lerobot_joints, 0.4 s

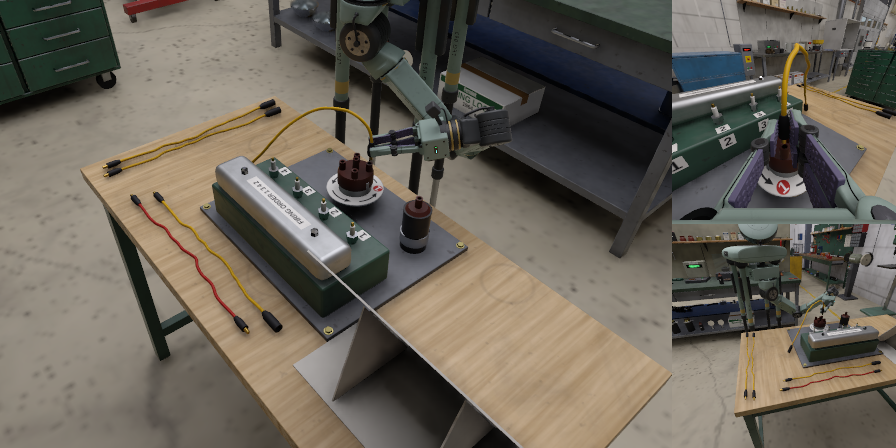R joints -98 47 47 105 -124 -97 -130, 578 229 166, 49 -85 -22, -87 -50 0, 14. Torso joints 619. Base. Camera 1499 670 864, -64 -38 -67, -52 86 1
{"j1.pos": -97.6, "j2.pos": 46.5, "j3.pos": 47.4, "j4.pos": 104.8, "j5.pos": -123.7, "j6.pos": -97.0, "j7.pos": -129.9, "grip.pos": 11, "t1.pos": 618.6, "forward.pos": 0.0, "left.pos": 0.0, "turn_left.pos": 0.0}

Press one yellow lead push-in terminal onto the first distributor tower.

{"j1.pos": -97.7, "j2.pos": 45.6, "j3.pos": 47.6, "j4.pos": 104.9, "j5.pos": -123.2, "j6.pos": -97.1, "j7.pos": -129.0, "grip.pos": 0, "t1.pos": 618.6, "forward.pos": 0.0, "left.pos": 0.0, "turn_left.pos": 0.0}
